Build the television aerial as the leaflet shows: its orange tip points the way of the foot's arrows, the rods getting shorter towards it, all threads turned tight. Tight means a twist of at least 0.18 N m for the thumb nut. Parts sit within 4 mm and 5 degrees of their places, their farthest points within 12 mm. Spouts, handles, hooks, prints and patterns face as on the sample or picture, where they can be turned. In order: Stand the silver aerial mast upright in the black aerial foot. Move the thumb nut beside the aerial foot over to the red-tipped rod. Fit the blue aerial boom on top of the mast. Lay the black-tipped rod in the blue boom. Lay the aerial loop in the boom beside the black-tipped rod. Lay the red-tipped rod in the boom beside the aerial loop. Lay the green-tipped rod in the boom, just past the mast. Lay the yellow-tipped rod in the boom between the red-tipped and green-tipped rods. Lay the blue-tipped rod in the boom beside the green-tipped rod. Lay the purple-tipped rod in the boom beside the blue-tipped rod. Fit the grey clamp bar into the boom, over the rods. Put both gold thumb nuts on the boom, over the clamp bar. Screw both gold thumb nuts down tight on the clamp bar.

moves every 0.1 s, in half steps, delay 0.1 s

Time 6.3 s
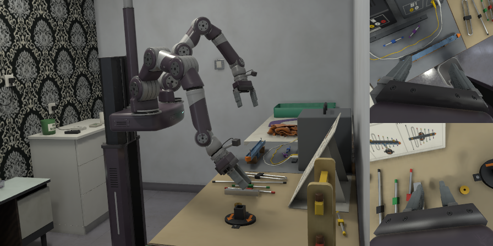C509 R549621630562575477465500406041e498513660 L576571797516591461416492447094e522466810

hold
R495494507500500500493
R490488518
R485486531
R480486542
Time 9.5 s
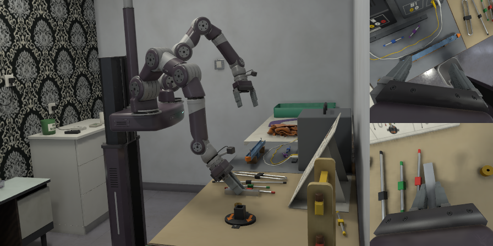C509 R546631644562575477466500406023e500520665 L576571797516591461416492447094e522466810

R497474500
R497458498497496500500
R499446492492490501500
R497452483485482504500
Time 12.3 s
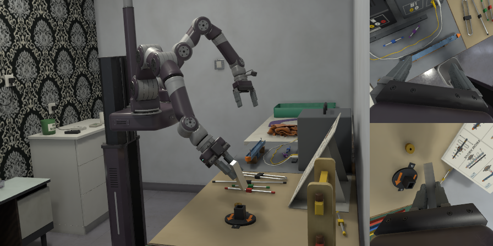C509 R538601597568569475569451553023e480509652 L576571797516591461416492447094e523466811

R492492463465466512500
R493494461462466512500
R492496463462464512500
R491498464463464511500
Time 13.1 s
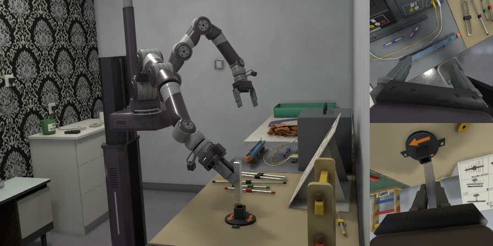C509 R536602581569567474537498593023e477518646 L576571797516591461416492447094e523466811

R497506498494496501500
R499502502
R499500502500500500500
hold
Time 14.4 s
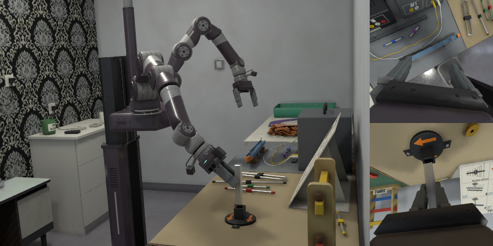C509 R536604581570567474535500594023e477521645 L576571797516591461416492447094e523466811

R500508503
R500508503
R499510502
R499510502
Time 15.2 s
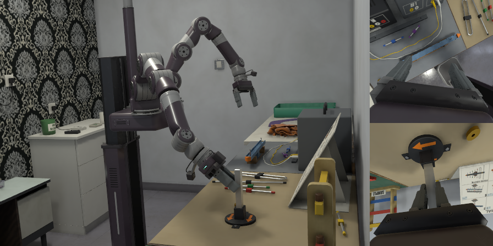C509 R536607581572565475534499594023e477524645 L576571797516591461416492447094e523466811

hold
hold
R499506502
R499510502
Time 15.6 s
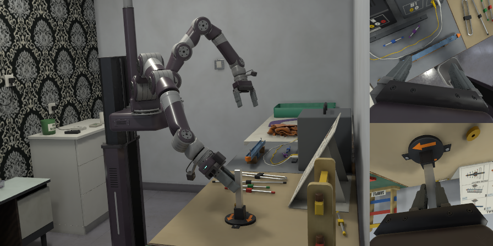C509 R536608581572565475534499594023e477524645 L576571797516591461416492447094e523466811

R499516502
R499524502
R499532502
R499534502
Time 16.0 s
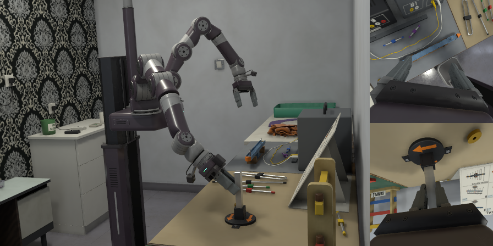C509 R536611581572565475534499594023e477528644 L576571798516591461416492447094e523466811

R499532502
R499530502
R499526502
R499520502
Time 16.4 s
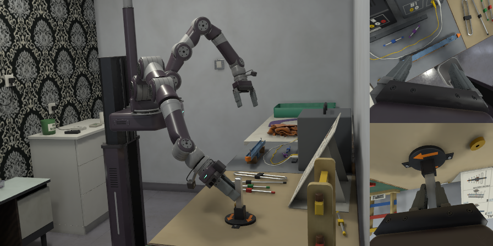C509 R536615581572565475534499594023e477532644 L576571798516591461416492447094e523466811

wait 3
R499514502
hold
R499516502
hold
R499518502
hold
hold
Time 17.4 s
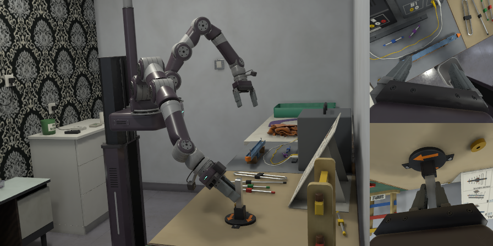C509 R536615581572564475534499594023e477532644 L576571798516591461416492447094e523466811

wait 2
R499512502
R499506502
R499500502
R498494503
R498492503
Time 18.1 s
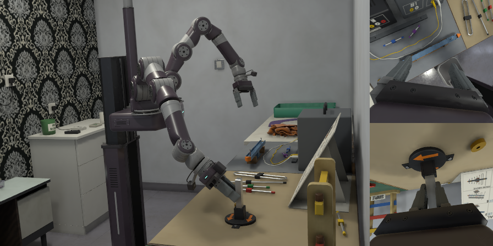C509 R536615581572565475534499594023e477531644 L576571797516591461416492447094e523466811

hold
hold
hold
R498494503
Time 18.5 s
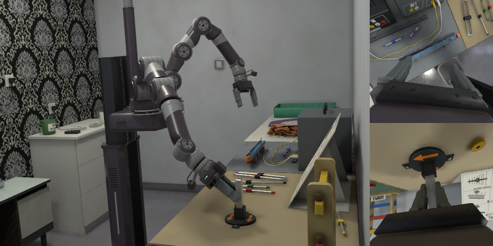C509 R536615581571565475534499594023e477531644 L576571797516591461416492447094e522466811

R498496503500500500513
hold
R498498503
hold
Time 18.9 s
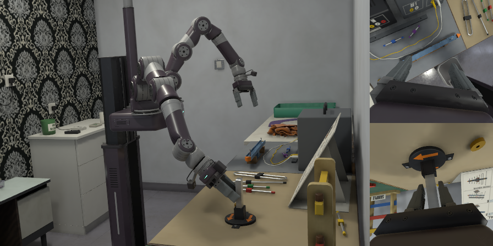C509 R536615581571565475534499594036e477531644 L576571797516591461416492447094e522466811

hold
hold
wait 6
R494492505
R488488506
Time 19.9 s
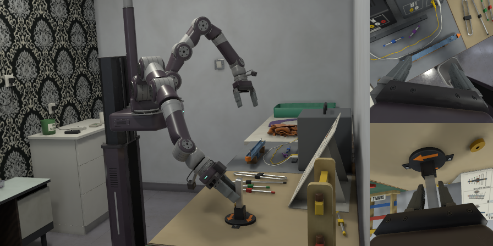C509 R536615582571565475534499594036e477530644 L576571797516591461416492447094e523466811

R479482509
R472474512
R466470517
R465468522502496501500
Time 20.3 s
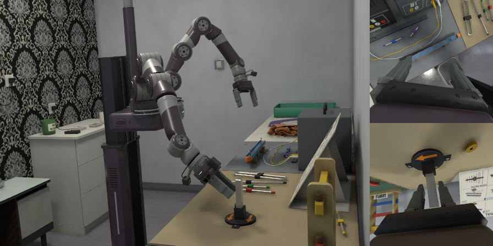C509 R530610584571565475534499594036e474525646 L576571797516591461416492447094e523466811

R474472530500490503500
R490482539501486506505
R507498549500480507500
R523512558501472508500
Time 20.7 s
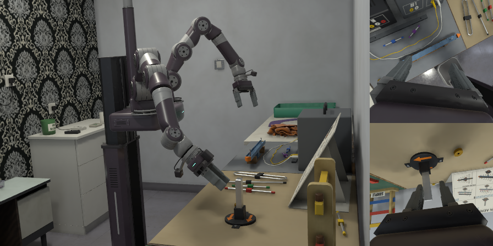C509 R528607592571568482525500597041e472518648 L576571797516591461416492447094e523466811

R532526562501468508500
R532534562501468508500
R531536556501470508500
R528536547500474507500
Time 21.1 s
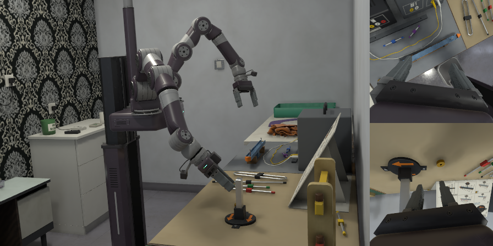C509 R534614604569573499502500600041e477521649 L576571797516591461416492447094e523466811

R522532535499482504500
R514524525500488503500
R506514512
R502508504
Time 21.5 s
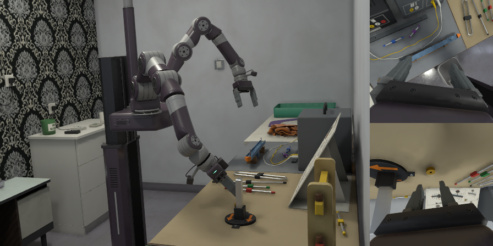C509 R538620610566575506492500600041e480526649 L576571797516591461416492447094e522466811

hold
hold
hold
R502506504
R504516505
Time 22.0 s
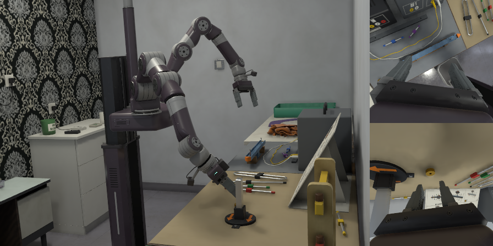C509 R538621610567574505492500600041e481527649 L576571797516591461416492447094e523466811

R507528505
R508534503501502498500
R507534505
R505528503
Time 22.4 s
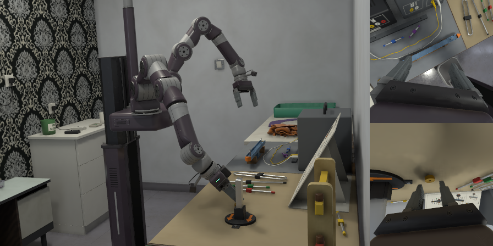C509 R540629611567574506493499600041e482533648 L576571797516591461416492447094e523466811

R503518502
R502508501
hold
hold
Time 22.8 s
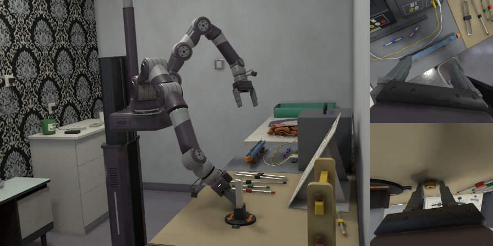C509 R541631611567574505493499600041e482536648 L576571797516591461416492447094e522466811

hold
R499498502500500500460
hold
hold
hold
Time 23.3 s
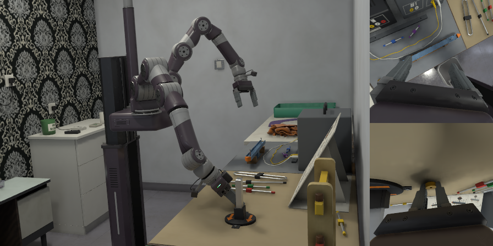C509 R541631611567574505493499600024e482536648 L576571797516591461416492447094e523466811

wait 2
R499490502
R499482502
R499470502
R499462504500502503500
R497462508500506507500
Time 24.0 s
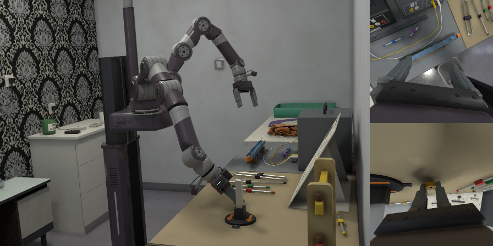C509 R541627611567574505493499600024e482531649 L576571797516591461416492447094e522466811

R496466512499510512500
R496478517500514517500
R495488518501518523500
R495498521500522527500
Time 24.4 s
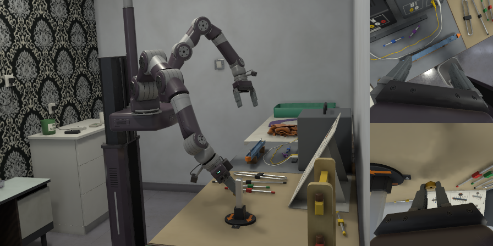C509 R540622613559581499502499600024e485520653 L576571797516591461416492447094e523466811

R495500521498524528500
R494500523496526527500
R494498523497526525500
R494498525496528524500
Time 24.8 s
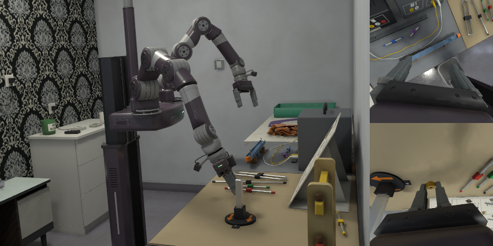C509 R539622618540591489521503598024e493512657 L576571797516591461416492447094e522466811

R493500527492528521500
R496500527490528518500
R497498529490530515500
R493498531489532512500
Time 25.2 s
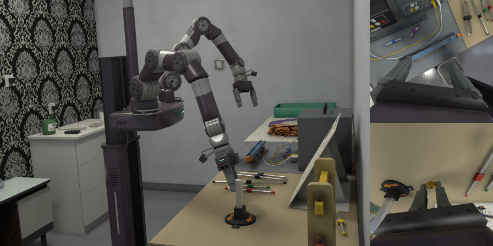C509 R538622623523594476540513591024e505505659 L576571797516591461416492447094e522466811

R491498533487532508500
R494496533486532502500
R497496532485532497500
R499496529484532491500
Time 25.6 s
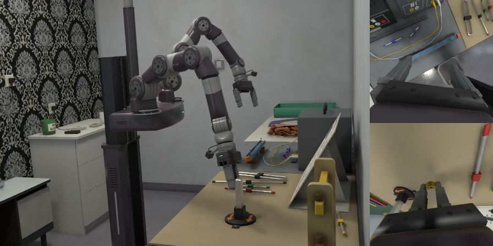C509 R537622630511592463560523577024e513504666 L576571797516591461416492447094e522466811

R499496529485530487500
R502496528487528484500
R502496528488528482500
R500498527488528479500
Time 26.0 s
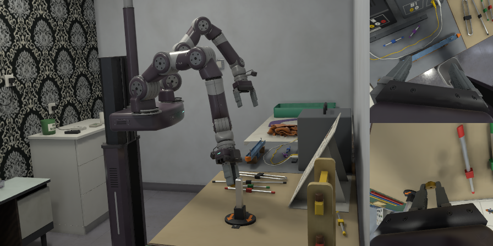C509 R538622636510587451578524558024e516505674 L576571797516591461416492447094e522466811

R500498524489526478500
R500500524490524476500
R501500523491524474500
R502504521490522476500
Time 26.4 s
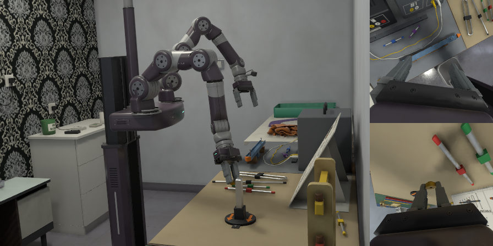C509 R538622641514580442591513540024e518508681 L576571798516591461416492447094e522466811

R502508518492520480500
R500510514494514484500
R499510509496510488500
R497508505
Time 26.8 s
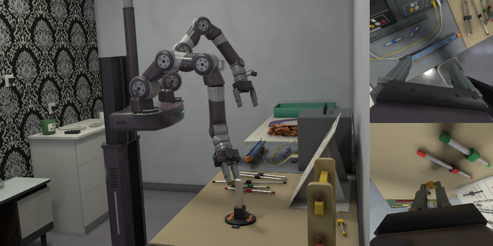C509 R538624645517575436596502527024e520512685 L576571798516591461416492447094e522466811

R499506502500502497500
hold
hold
hold
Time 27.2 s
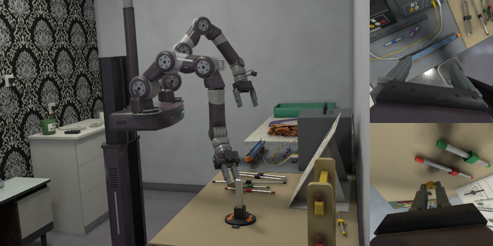C509 R538625645517574435597500526024e520514685 L576571798516591461416492447094e522466811

hold
hold
R497500498
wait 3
R497502500
R497508500
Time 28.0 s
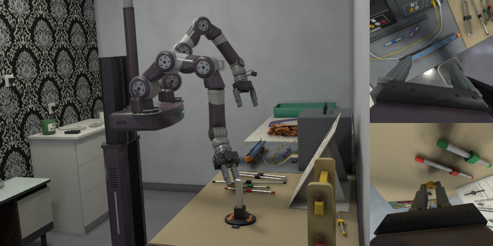C509 R538625645517574435597500526024e520514685 L576571798516591461416492447094e522466811

R498516499
R500520500
R499520502
R497516500
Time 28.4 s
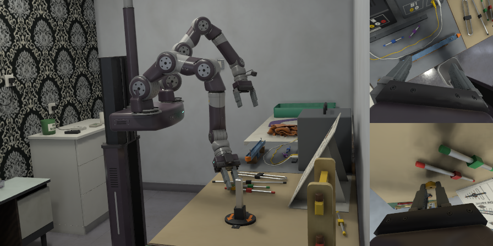C509 R538629644517574435597500526024e521518685 L576571798516591461416492447094e522466811

R497510500
R500504500
hold
hold
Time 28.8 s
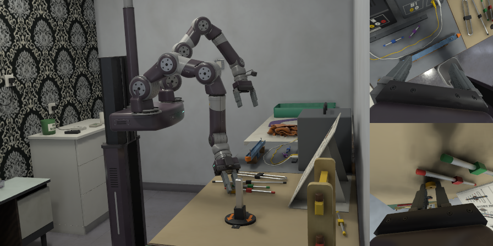C509 R538632644517574435597500526024e521520685 L576571798516591461416492447094e522466811

R497498500
hold
R497498500500500500513
hold
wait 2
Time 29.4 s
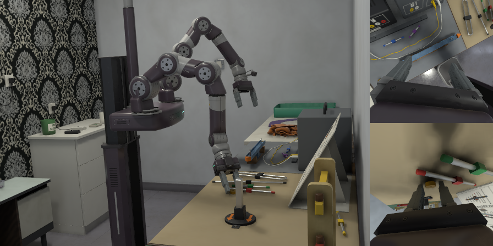C509 R538631645517574435597500526037e521520685 L576571798516591461416492447094e522466811

hold
hold
R498490499 L495502511500500500460
R497478500 L489506526500500500460
R499462502 L482514546500500500466
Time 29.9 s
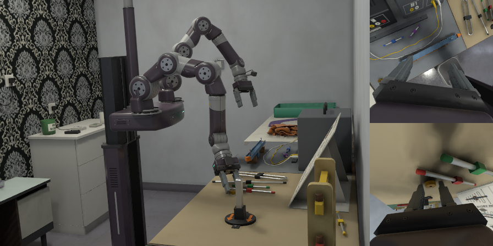C509 R538630644517574435597500526037e521518685 L576572799515591461416492447059e522466812

R499450504502498501500 L477520567
R505446513502492504500 L472526585
R509452526504484505500 L468530597
R514466539507476507500 L466534601
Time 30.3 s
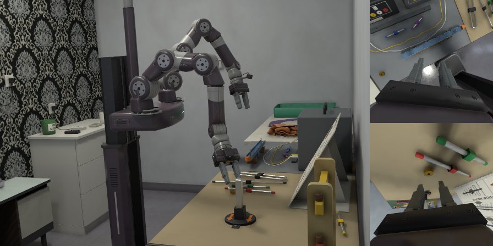C509 R539620647519576437595501530037e519507687 L570577814516591461416491447040e523469822

R519478550509468511500 L467532596
R521484557511464512500 L470528584
R523488560511462512500 L475522570
R523490560512460511500 L482514546
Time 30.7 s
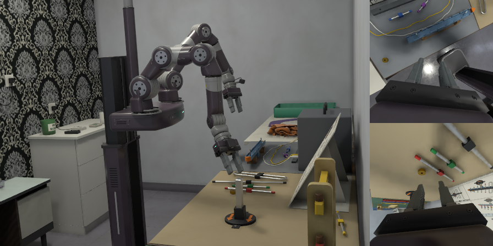C509 R543615658526581448585506552037e517499692 L564583834516590460416491447040e522474834

R523490560510460510500 L490506525
R522488559509460509500 L495502511
R520488558509458509508
R522488559507458507500
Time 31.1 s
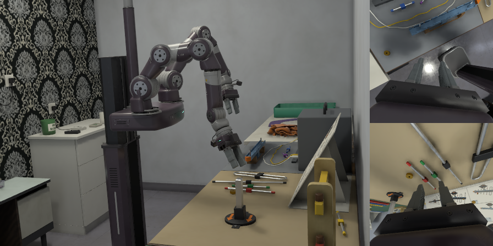C509 R548613671533586462565508575037e516494696 L562585839515591461416491447040e522476836

R522490559505458506500
R519492560507456505500
R519494560507456505500
R520496558505458503500
